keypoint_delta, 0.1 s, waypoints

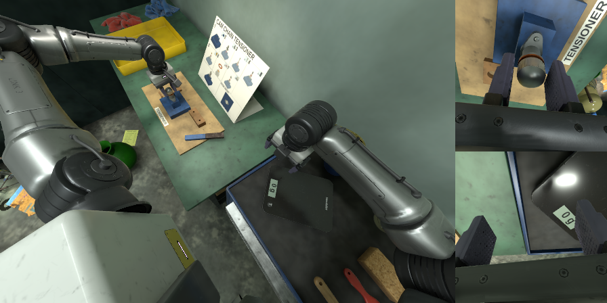R 170 438 179, 0 100 0, 63 0 -78, 94. L -266 514 530, 0 100 0, -77 0 -63, 38. Base. Camera 638, 0 92 40, 100 0 0

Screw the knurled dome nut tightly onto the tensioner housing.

L500501500523499483478499516 B500501500
